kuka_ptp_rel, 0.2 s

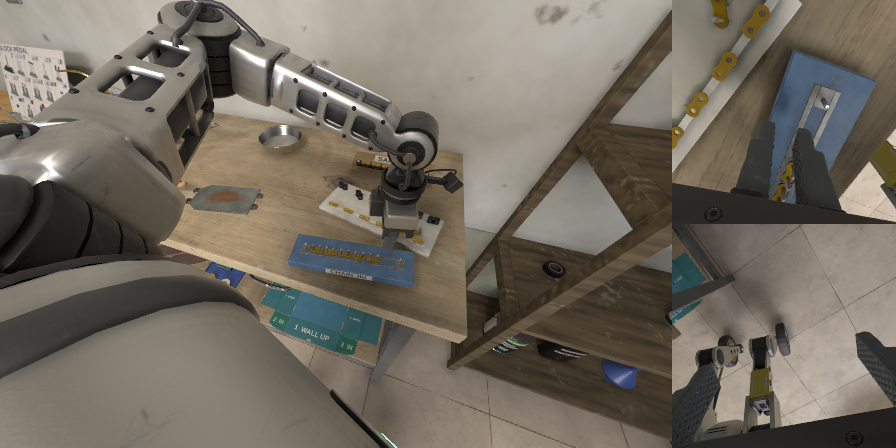R joints -25 127 35 114 -57 81 -139, 372 -279 236, 0 0 -100, 0 -100 0, 110. L joints 102 41 -113 113 -87 73 13, 395 152 62, 0 0 -100, -84 -55 0, 16. Torso joints 438. Base. Head 39 48. Camera 101 50 429, 53 42 -74, 62 -78 0

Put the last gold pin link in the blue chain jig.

R: PTP_REL {A1 0.07, A2 0.06, A3 0.06, A4 0.03, A5 0.07, A6 0.05, A7 0.07}
L: PTP_REL {A1 -1.12, A2 -4.99, A3 0.39, A4 -9.90, A5 2.32, A6 -0.14, A7 -1.14}
